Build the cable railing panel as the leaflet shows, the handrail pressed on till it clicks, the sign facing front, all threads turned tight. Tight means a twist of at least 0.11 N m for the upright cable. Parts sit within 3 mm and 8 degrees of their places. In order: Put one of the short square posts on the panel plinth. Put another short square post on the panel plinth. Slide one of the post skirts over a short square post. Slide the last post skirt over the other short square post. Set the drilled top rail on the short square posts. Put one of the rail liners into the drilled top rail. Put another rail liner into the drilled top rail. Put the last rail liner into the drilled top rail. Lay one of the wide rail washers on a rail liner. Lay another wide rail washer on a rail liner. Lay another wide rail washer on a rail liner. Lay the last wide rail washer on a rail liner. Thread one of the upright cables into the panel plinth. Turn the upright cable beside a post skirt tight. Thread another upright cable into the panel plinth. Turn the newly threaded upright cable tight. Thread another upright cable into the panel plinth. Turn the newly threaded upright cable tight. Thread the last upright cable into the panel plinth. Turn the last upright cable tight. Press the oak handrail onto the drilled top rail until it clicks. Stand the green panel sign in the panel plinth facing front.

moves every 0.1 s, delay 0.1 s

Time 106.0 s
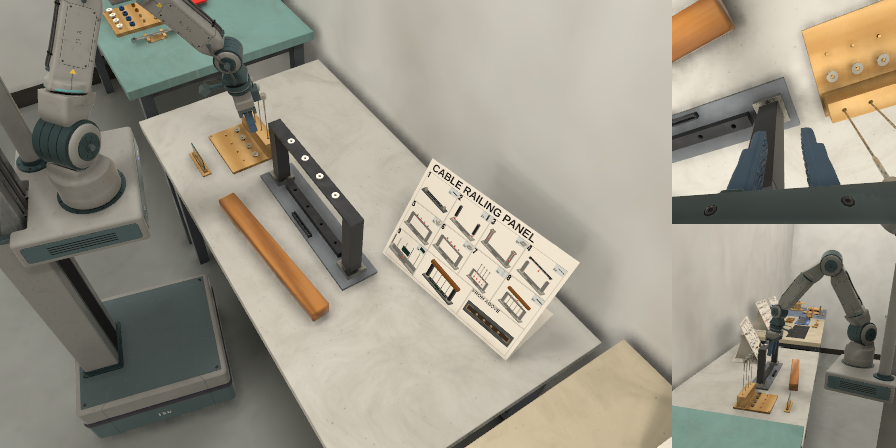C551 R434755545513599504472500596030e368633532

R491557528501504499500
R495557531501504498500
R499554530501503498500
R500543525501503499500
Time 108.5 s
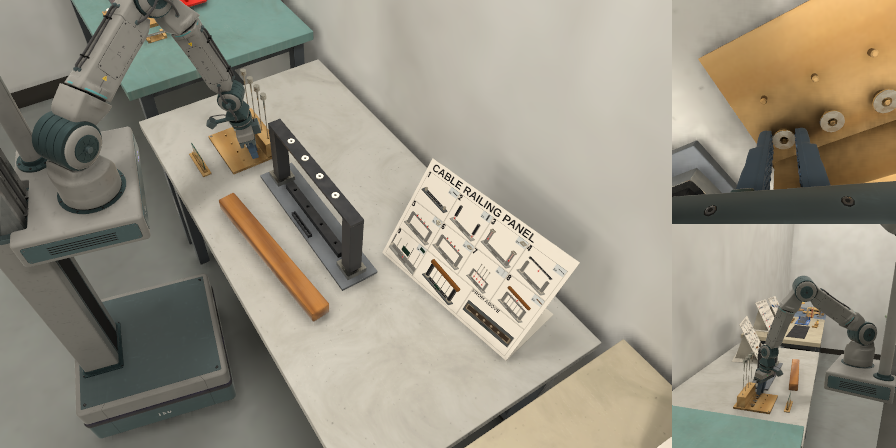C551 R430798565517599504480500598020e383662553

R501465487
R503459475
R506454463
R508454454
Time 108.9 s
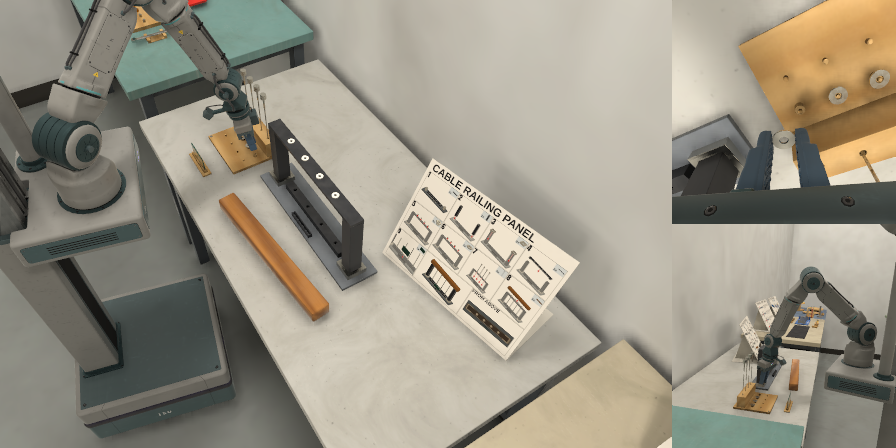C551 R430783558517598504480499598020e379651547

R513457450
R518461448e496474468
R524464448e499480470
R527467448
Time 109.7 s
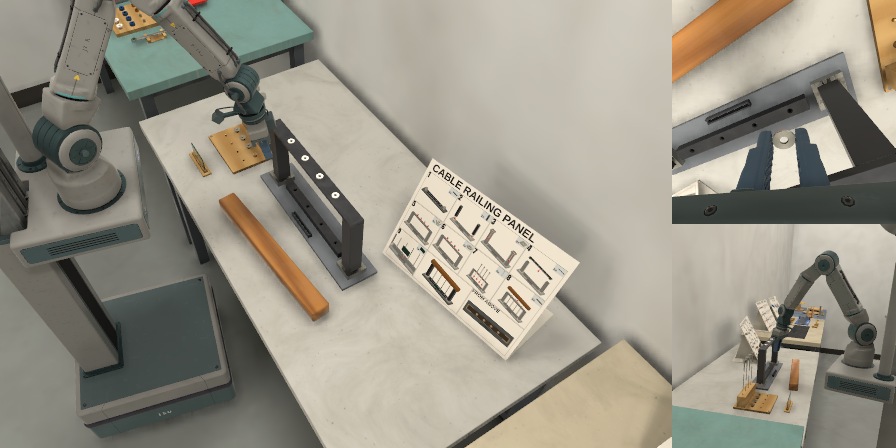C551 R449753516517599505480499598020e380631519

R538476449e519502483
R541479451
R545484453
R549490455
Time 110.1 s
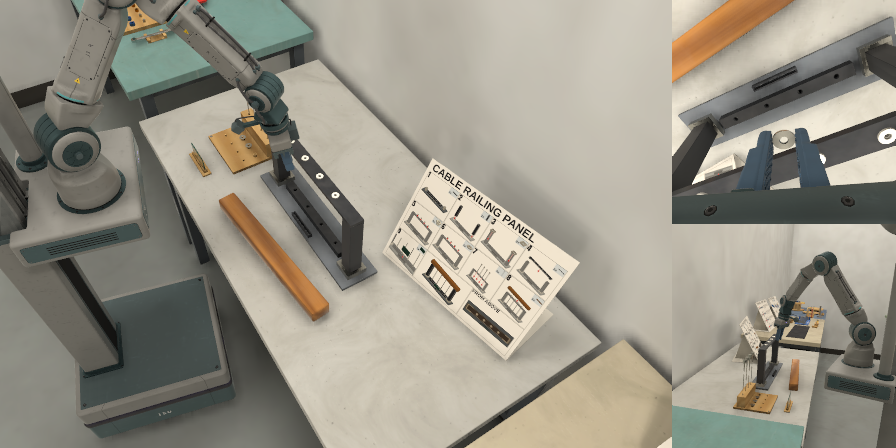C551 R466743495517598505480499598020e388632511

R551498459
R550504463
R541507472
R530507481e524522492
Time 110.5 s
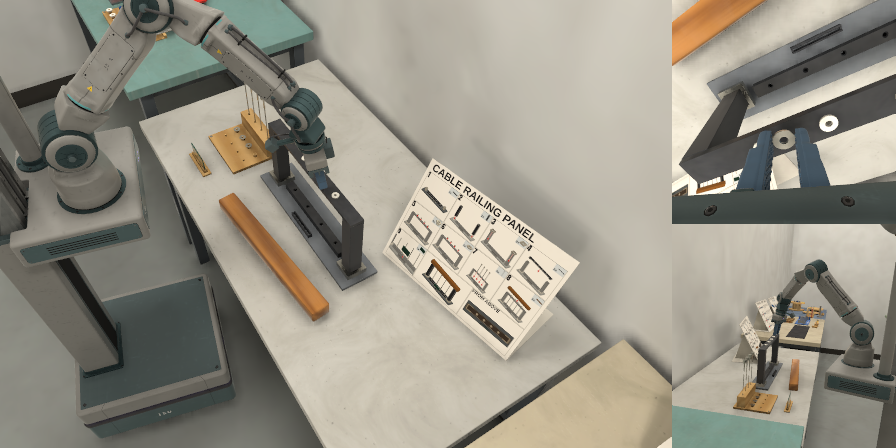C551 R487742479516599504480499598020e404641504

R515504491
hold
hold
R500500500
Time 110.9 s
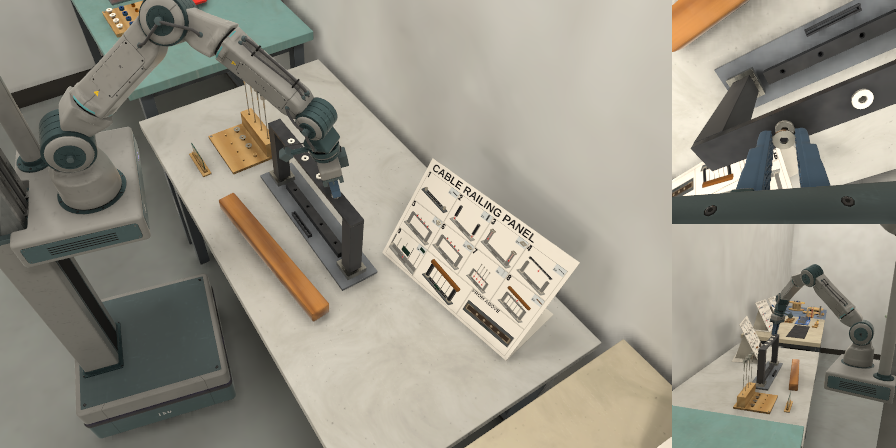C551 R493744475517598505480499598020e411647502

hold
hold
R499503500
R500507500500501499500
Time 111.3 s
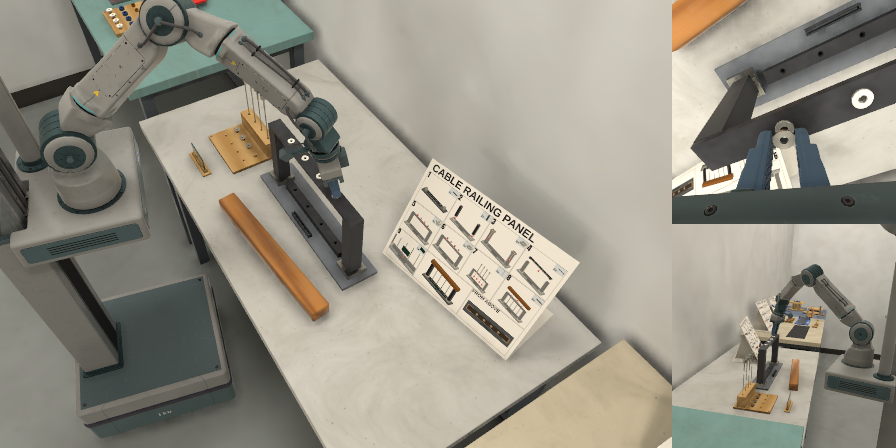C551 R493744475517598505480499598020e411647502

R500508500
R500506500
R500504501
R500504501
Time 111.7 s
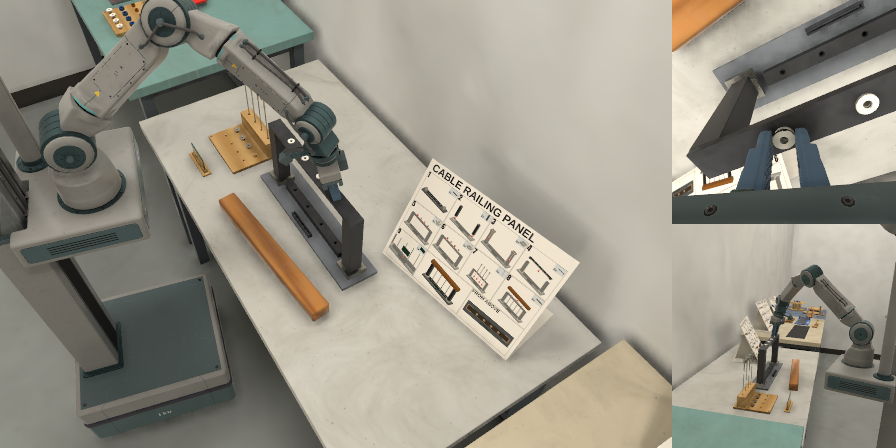C551 R493747475518598504481499598020e411648502

hold
hold
hold
R500501500500500500509
hold
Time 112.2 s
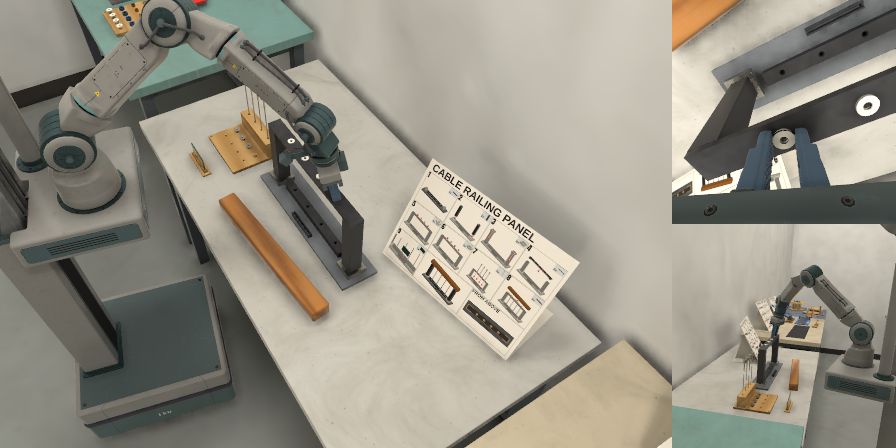C551 R493747475518598504481499598020e412648502

R500501499500500500510
R500500499500500500509
R500500500
hold
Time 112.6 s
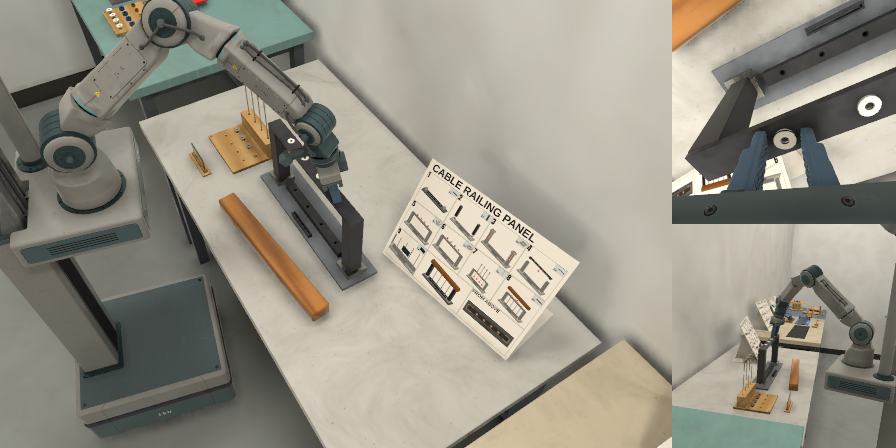C551 R493747475518598505481499598029e412648502

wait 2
R499488502
R495476505500499500500
R481469517500498500500
R467472530500497500500
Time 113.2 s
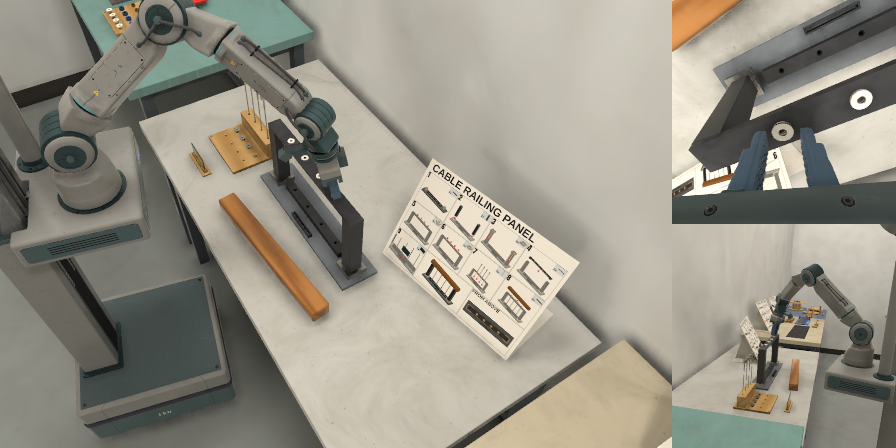C551 R492743476518598505480499598029e409646502

R457481539500497500500
R453493543500497501500e458475517
R454506543500497501500e464481517
R456516543
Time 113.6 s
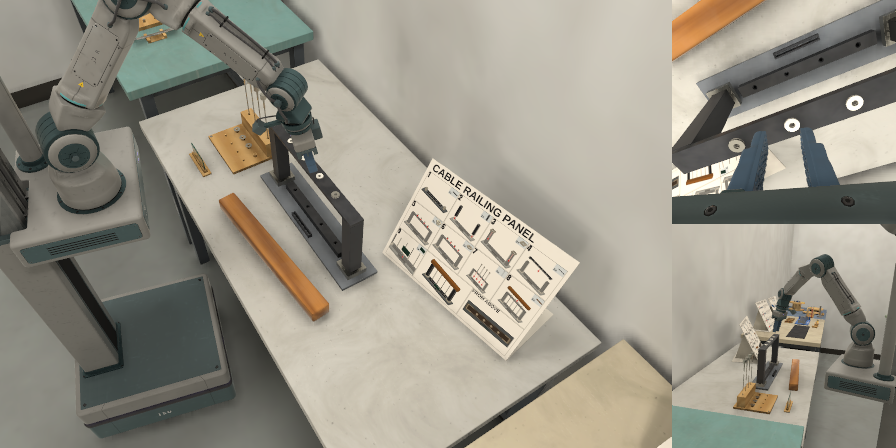C551 R476735490518598506476499597029e393634508

R457523543500498500500
R459527542500498500500
R461528543500498501500
R463530545500498501503
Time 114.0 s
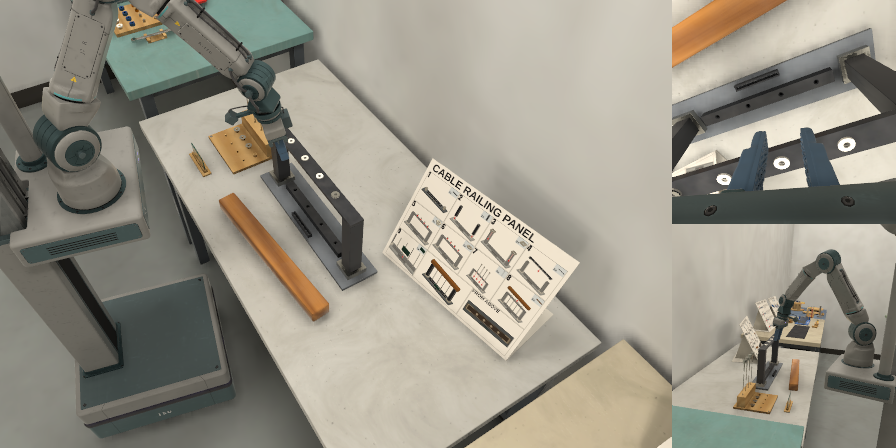C551 R457744508518598506473499596029e381629513

R466531547500497500500
R469533547500497500500e495510526
R472534548
R474535549500498501500
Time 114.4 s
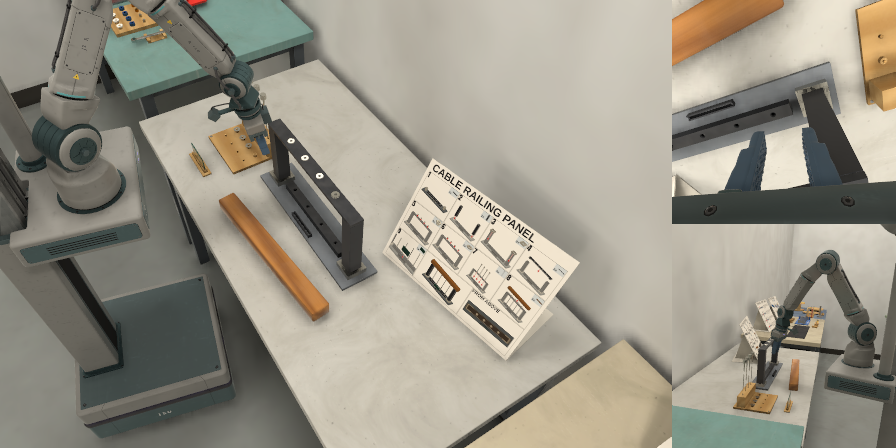C551 R443757527517598506470499595032e378631522

R475534549
R477535549501498500500
R479536550501498500500
R481537550500498500500
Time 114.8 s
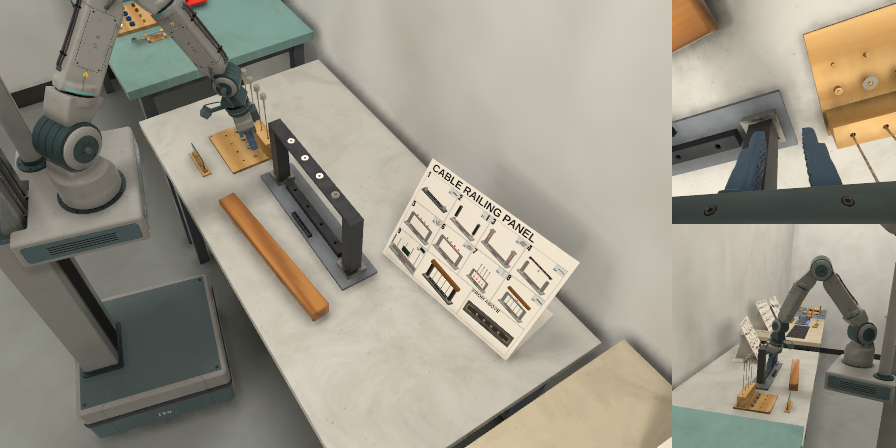C551 R432771547516598506468500595032e378639535

R485537549500498500500
R488536546501498500500
R491529537501498500500
R494521526
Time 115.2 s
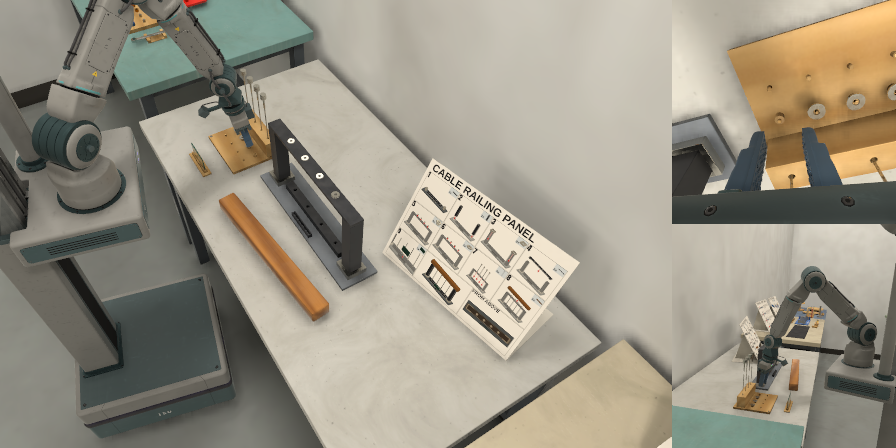C551 R425787567516599506465500594032e376652550

R497510514500499500500
hold
hold
hold
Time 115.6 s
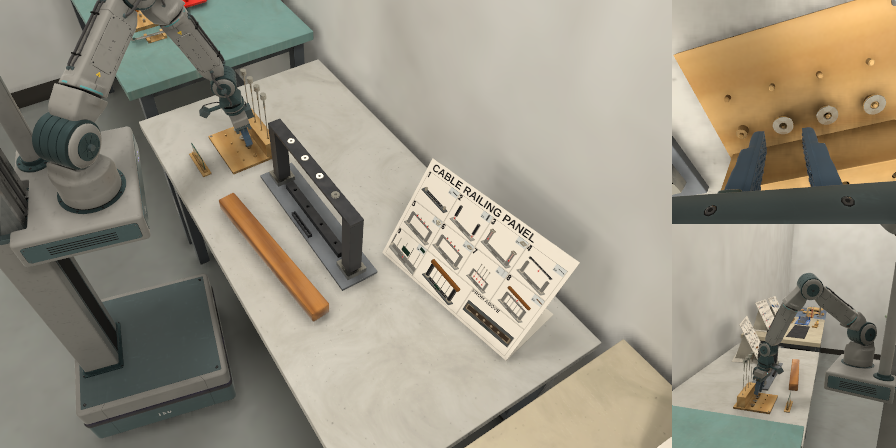C551 R424792574516599506464500593032e375658555

R500506500e503504501
R500512500e506508503
R500514499e508509503
R501512499e508508501
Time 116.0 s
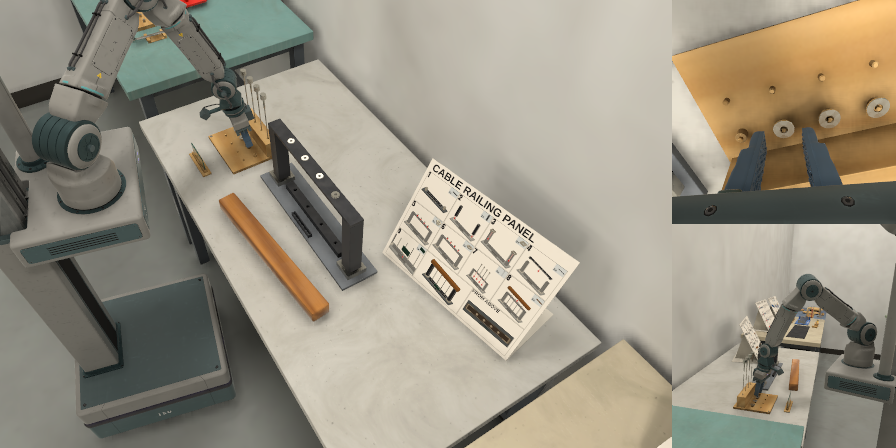C551 R424795574516599506464500593032e376660555

R500508499e506505500
Re502501500
hold
R500499500500500500482
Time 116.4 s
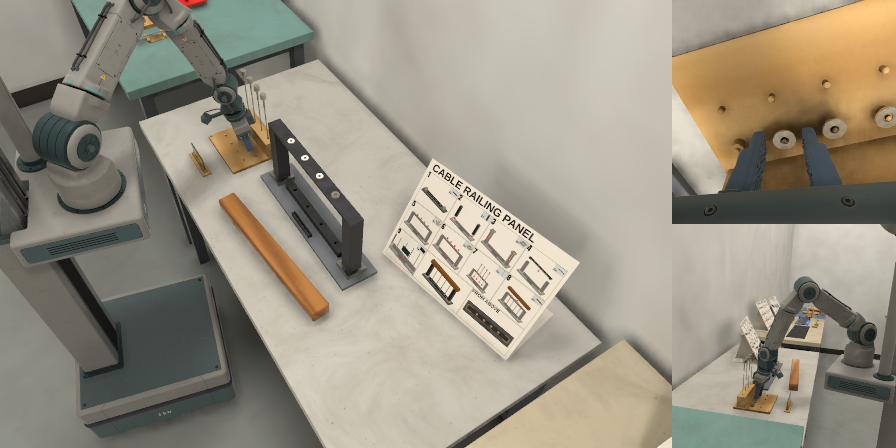C551 R424798574516599506464500593032e378662556

hold
hold
R500500500
hold
hold
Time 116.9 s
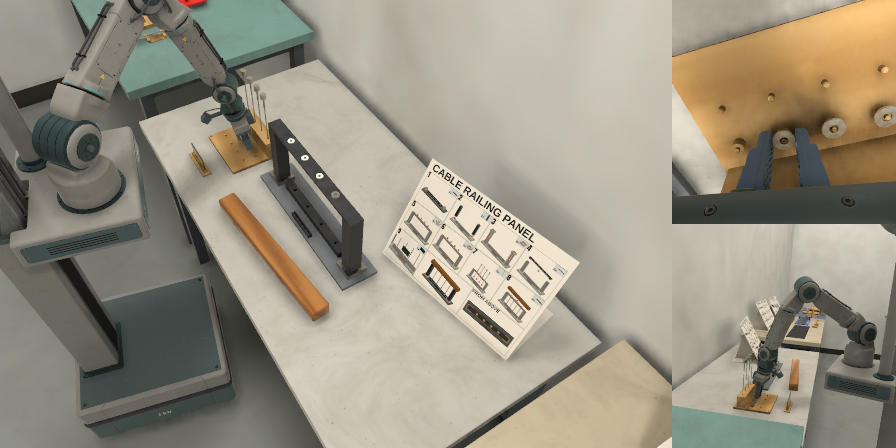C551 R424798574516599506464500593019e378662556

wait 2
R500490500
R501479498
R501467490
R503461479
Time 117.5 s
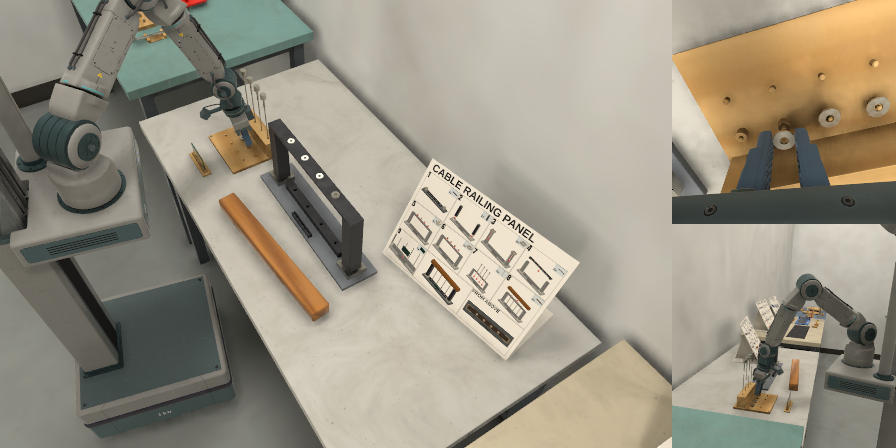C551 R424792574516599507464500593019e376659555

R507457468
R511457459500500500500
R516460452e500468465
R520465449e502473466
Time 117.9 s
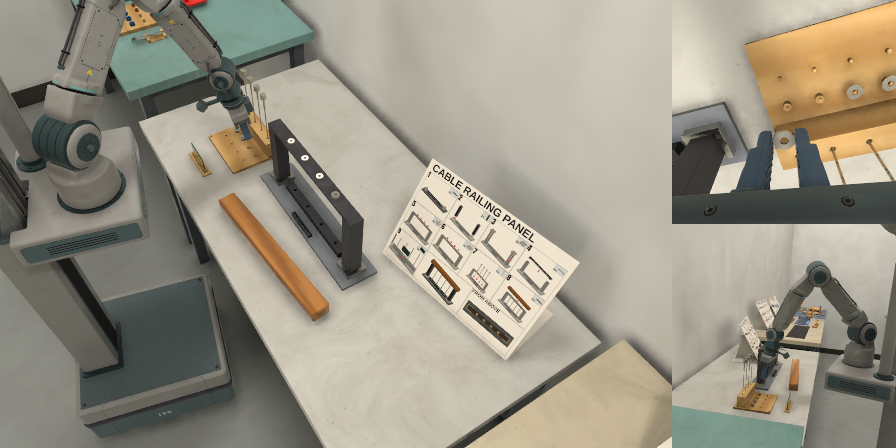C551 R427775560516598507464499593019e374645544

R523468449
R525469449
R526469450
R527468451
